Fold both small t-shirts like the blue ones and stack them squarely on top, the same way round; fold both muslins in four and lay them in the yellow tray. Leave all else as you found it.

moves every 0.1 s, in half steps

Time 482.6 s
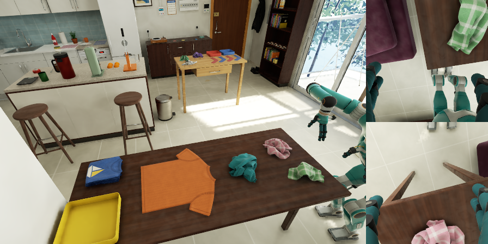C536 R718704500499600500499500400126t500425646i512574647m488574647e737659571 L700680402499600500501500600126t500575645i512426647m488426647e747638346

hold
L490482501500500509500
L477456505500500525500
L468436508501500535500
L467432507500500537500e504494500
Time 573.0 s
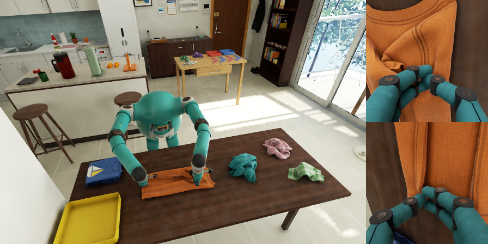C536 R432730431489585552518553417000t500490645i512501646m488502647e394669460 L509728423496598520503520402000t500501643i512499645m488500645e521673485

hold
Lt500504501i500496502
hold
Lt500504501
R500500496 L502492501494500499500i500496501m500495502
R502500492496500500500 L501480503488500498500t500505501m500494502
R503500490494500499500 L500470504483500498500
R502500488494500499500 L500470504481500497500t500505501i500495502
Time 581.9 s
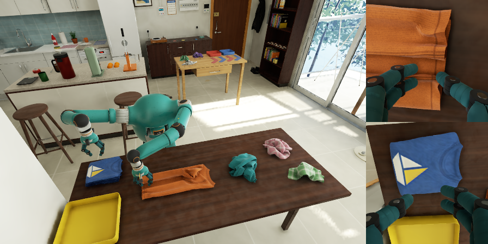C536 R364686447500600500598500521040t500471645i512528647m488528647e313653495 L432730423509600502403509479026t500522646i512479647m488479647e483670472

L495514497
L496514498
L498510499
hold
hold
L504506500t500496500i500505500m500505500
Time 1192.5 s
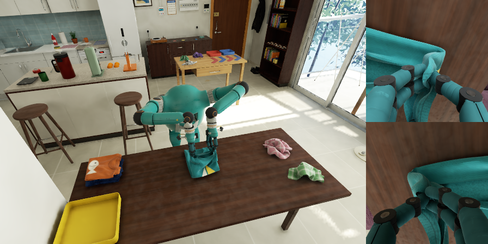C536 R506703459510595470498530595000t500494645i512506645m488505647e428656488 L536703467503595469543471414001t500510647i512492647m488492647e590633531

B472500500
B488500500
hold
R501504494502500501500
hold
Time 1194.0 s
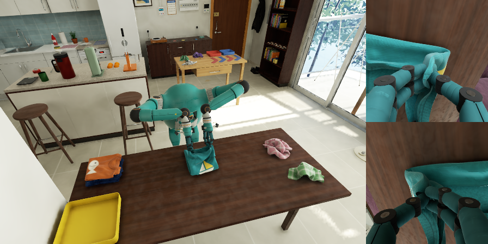C536 R502707473514586451496550587000t500494645i512506645m488505647e421655496 L533707481507586450536451421001t500510647i512492647m488492647e594635540

R492536544471496498500 L492534544474506490500
R491540545473496499500 L491538545474506490500
R492538544474496497500 L492538544474506490500
R493536537476498498500 L493536537477504492500
R494536531480498498500 L495536529482504492500
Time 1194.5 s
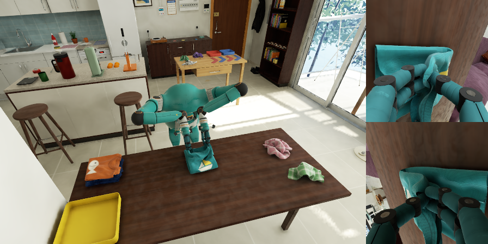C536 R500717484517572432495569572000t500494645i512506645m488505647e422660495 L531717492511572431527431433001t500510647i512492647m488492647e591637536

R496538528482498499500 L494538527482504492500e462520465
R494536527483498498500 L495536525483502493500
R496520516489498499500 L496520516
R499508506496500500500 L499506506496500498500
L500500500
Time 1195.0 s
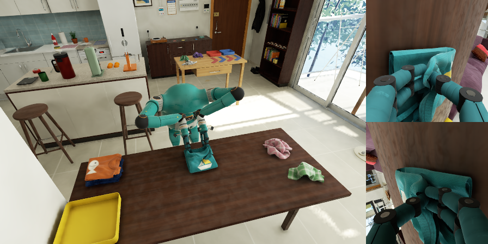C536 R500723488519564426495576565000t500494645i512506645m488505647e428666492 L530723496512564424524424440001t500510647i512492647m488492647e584642530

hold
hold
hold
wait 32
R496504503 L501504503
R495506504498500499500 L502508505498502499500
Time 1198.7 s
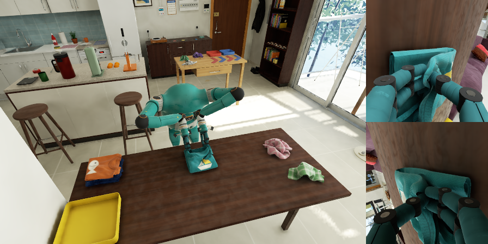C536 R499723488519564426495576565000t500494645i512506645m488505647e428666492 L531723496512564424523424440001t500510647i512492647m488492647e584642530

R494508506 L502510505e478490499
R500510509498498499500e512494500 L502510505498500499500e460464503
R511512517498494499500e544434508 L494508506498502499500e433440509
R508510514498496499500e573368529 L494508506498502499500e409426516
R492504502498502499500e588334555 L504504505498500499500e392422530
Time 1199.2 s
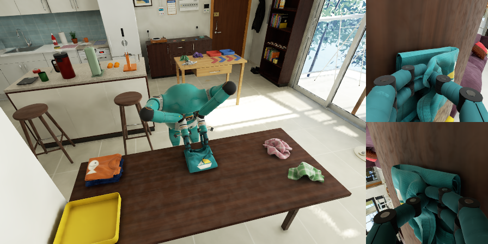C536 R500726491521562425495578563000t500494645i512506645m488505647e436653495 L530726497512562423521422441001t500510647i512492647m488492647e570632531

R492506502498500499500e620330589 L507504504498498499500e388432534
R487502499497502501500e634352613 L505506503498498499500e395450533
R484496491499506502500e585414581 Le434474521
Re527470533 L502500501
hold
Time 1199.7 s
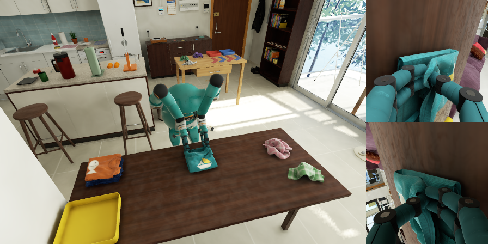C536 R497727490520562424496578562000t500495645i512506645m488505647e460624514 L531727498513561422522422442001t500510647i512492647m488492647e549621537

hold
hold
Rm500490495 L500498500
R500498500t500503497i500500499m500496497 L501498498t500492496i500505497m500504498
R500496500t500492500i500508501m500507499 L501496498t500503498i500495499m500495499
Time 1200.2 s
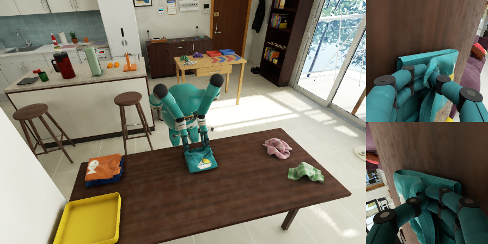C536 R497726490519562424496578562000t500494644i512506645m488506647e459624514 L531726498513562422522422441001t500510646i512492647m488492647e550620537

R500496500t500486500i500513501m500513499 Lt500509499i500489500m500489500
Rt500485502i500513502m500514500 L500498500t500511499i500488500m500489500e507500499
R498498499t500490501i500508501 L500498500t500509500e510502499
Rt500496500m500504500 Lt500504500i500496500m500497500
R500498500m500501500 Li500499500
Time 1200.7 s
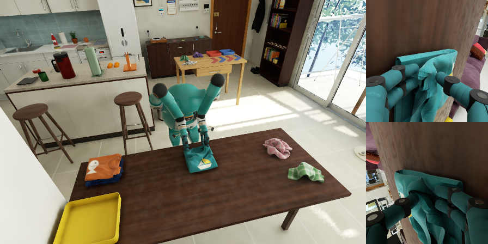C536 R497726490519562424496578562022t500479645i512519647m488519646e459623515 L531726498513562422522422442023t500521645i512480647m488481647e551620537

Lt500499500i500501500
hold
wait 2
B493500500
B479500500
B465499500
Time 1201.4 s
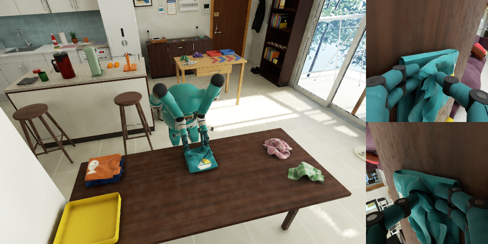C536 R497726493519562424496578563022t500480645i512519647m488519646e458623518 L531727500513562423522422441022t500520645i512481647m488481647e551620541

B460499500
B466499500
B481500500
hold
L502504492
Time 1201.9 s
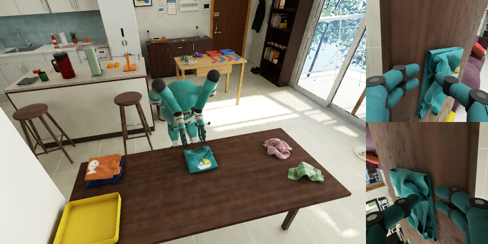C536 R493725508519562424496578562023t500479645i512519647m488519646e455623532 L527726515513561422521422442022t500520645i512481647m488481647e547620555

hold
hold
hold
hold
hold
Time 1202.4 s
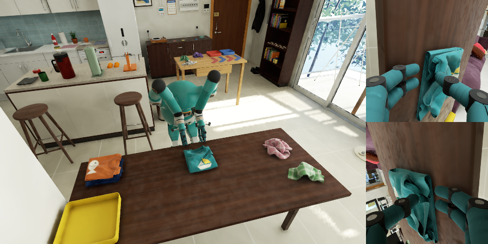C536 R493726507519562424496578562023t500479645i512519647m488519646e455623531 L528726514513562422522422442022t500520645i512481647m488481647e548620554

R500476491511498506500e450478507 L504478493512502500500e574490515
R501454482522496510500e398466508 L507454483523504499500e637486532
R504442480526496510500e377478503 L507444479529504502500e643494542
R505446478526496510500e390498497 L507448479530506500500e615504540
R502462471527496508500e414512494 L508460473530506503500e586512531
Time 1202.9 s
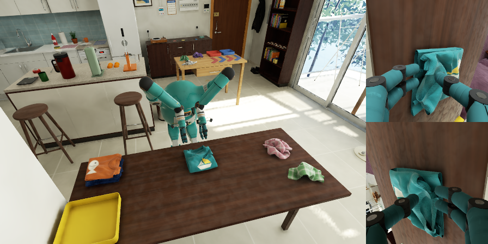C536 R494715503516575436489566575023t500479645i512519647m488519646e432619532 L529715510511575435520434427022t500520645i512481647m488481647e575619562

R502474462530496507500e436520488 L512474466531504506500e564520517
R503482458530496507500e452526483 L514482462530504507500e550528505
R503482458529496505500e466532479 L514482462528504506500e541532495
R503484461529498505500e475536475 L514482462529504505500e532536488
R502482460528498506500e486540472 L514482462529504505500e522540480
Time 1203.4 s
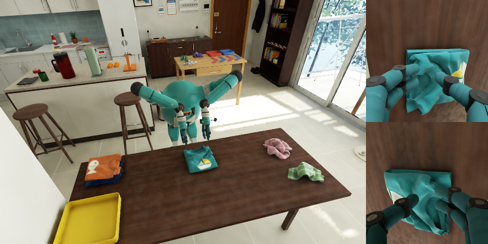C536 R495709493513590459484542589023t500479645i512519647m488519646e420626527 L533709501505590458520458412022t500520645i512481647m488481647e588626563

R502484460530496507500e497544469 L514484462530504507500e516542475
R502484462528496506500e505540471 L512484466528504506500e508540473
R503492479517498502500e508526482 L507490479517502502500e502526480
R501498494 Le499508493
R500498500500500500500 L499498502500500500500
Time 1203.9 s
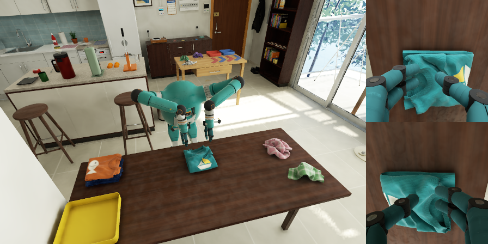C536 R496706486510597478480524595023t500479645i512519647m488519646e420634522 L535706494500597476520476405022t500520645i512481647m488481647e590634558

hold
R500502500
hold
hold
R511524483502500501500 L495524479502500501500
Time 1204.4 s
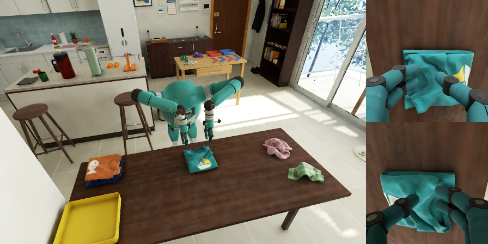C536 R496706486510597478480524595023t500479645i512519647m488519646e420634522 L535706495500597476520476405022t500520645i512481647m488481647e590634558

R524548465504500502500 L492548457
R530562455504500502500 L490562447504500500500
R528556458504500500500 L490556451504500500500
R517534477 L495534472
L498510492
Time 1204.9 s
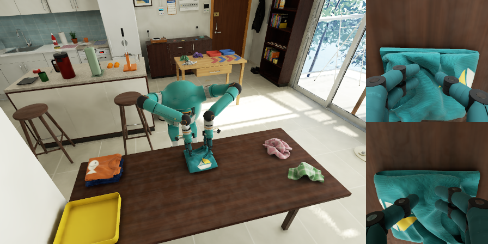C536 R502719477509598482480520596023t500479645i512519647m488519646e430643515 L533719484499598479520480404022t500520645i512481647m488481647e584642548

hold
hold
R500514496e507500499 L502514496
R501528494 L503528495
R503532495 L501534494
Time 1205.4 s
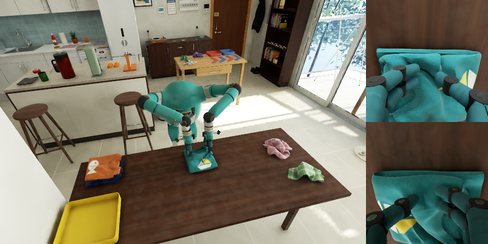C536 R502722477510598481480520596023t500479645i512519647m488519646e431644515 L533722483499598479520479404022t500520645i512481647m488481647e584644547

R500532496 L500530496
R499524497 L501524498
R500520500 L501518498
R500516500 L500516500
R500514500 L500514500
